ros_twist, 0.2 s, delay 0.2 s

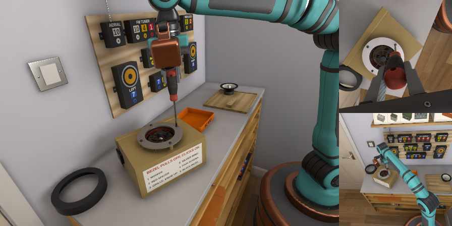R 619 342 1139, 0 -1 -100, -93 -35 0, 30. Camera 377 824 1301, 43 -78 -46, -90 -43 -10

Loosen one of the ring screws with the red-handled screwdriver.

twist: {linear: {x: 0.001, y: -0.005, z: 0.000}, angular: {x: 0.00, y: -0.02, z: 2.06}}
gripper: {position: 0.021}
